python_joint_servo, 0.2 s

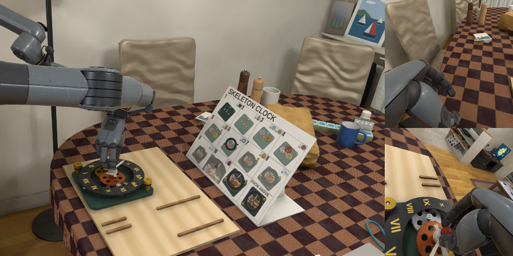R joints 80 49 -94 81 -81 104 8, 474 -186 92, 1 -2 -100, -79 -62 1, 9, tips 17 34 124, 25 60 125, 6 60 125, -14 43 56. L joints 75 94 -83 131 -127 46 -65, 496 167 175, 18 -51 -84, -87 -48 10, 13, tips 16 -26 123, 25 -67 125, 6 -43 74, -13 -40 67. Torso joints 619. Base. Camera -12 -1092 736, 59 68 -44, 79 -61 11
right.servo_j([1.400, 0.857, -1.636, 1.408, -1.413, 1.822, 0.144])
right.gripper.move(0.009)
right.move_thumb(0.017, 0.034, 0.124)
right.move_index(0.025, 0.060, 0.125)
right.move_middle(0.006, 0.060, 0.125)
right.move_ring(-0.014, 0.043, 0.056)
left.servo_j([1.308, 1.635, -1.442, 2.283, -2.214, 0.806, -1.131])
left.gripper.move(0.013)
left.move_thumb(0.016, -0.026, 0.123)
left.move_index(0.025, -0.067, 0.125)
left.move_middle(0.006, -0.043, 0.074)
left.move_ring(-0.013, -0.040, 0.067)
torso.move(0.619)
base.move(0.000, 0.000, 0.000)

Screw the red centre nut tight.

right.servo_j([1.403, 0.858, -1.636, 1.411, -1.415, 1.825, 0.138])
right.gripper.move(0.000)
right.move_thumb(0.017, 0.039, 0.123)
right.move_index(0.025, 0.058, 0.124)
right.move_middle(0.006, 0.056, 0.124)
left.servo_j([1.307, 1.636, -1.442, 2.284, -2.215, 0.805, -1.130])
left.gripper.move(0.014)
left.move_middle(0.006, -0.043, 0.075)
